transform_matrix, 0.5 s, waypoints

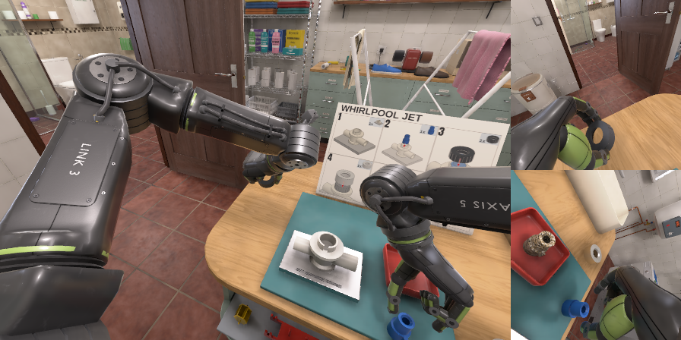R 384 -92 81, -40 -1 -92, 16 -99 -6, 33, tips 15 14 125, 15 79 126, 7 43 74, -10 40 66, -21 39 60. L 533 277 133, 42 5 -91, 2 -100 -5, 42, tips 14 -18 124, 23 -75 125, 6 -75 126, -10 -43 56, -22 -42 51. Base. Camera 99 47 488, 71 43 -56, 52 -85 0
right matrix: 0.903 0.158 -0.400 0.384 0.168 -0.986 -0.012 -0.092 -0.396 -0.056 -0.916 0.081; gripper: 0.033; thumb: 0.015 0.014 0.125; index: 0.015 0.079 0.126; middle: 0.007 0.043 0.074; ring: -0.010 0.040 0.066; little: -0.021 0.039 0.060
left matrix: 0.907 0.022 0.421 0.533 0.001 -0.999 0.050 0.277 0.422 -0.045 -0.906 0.133; gripper: 0.042; thumb: 0.014 -0.018 0.124; index: 0.023 -0.075 0.125; middle: 0.006 -0.075 0.126; ring: -0.010 -0.043 0.056; little: -0.022 -0.042 0.051
base: 0.000 0.000 0.000

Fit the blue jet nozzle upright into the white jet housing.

right matrix: 0.773 0.623 -0.117 0.388 0.628 -0.778 0.008 -0.098 -0.086 -0.079 -0.993 0.082; index: 0.015 0.080 0.126; middle: 0.007 0.044 0.074; little: -0.021 0.039 0.059
left matrix: 0.907 0.022 0.421 0.533 0.001 -0.999 0.050 0.276 0.421 -0.045 -0.906 0.133; gripper: 0.028; thumb: 0.018 -0.056 0.111; index: 0.022 -0.055 0.120; middle: 0.006 -0.055 0.119; little: -0.021 -0.041 0.052
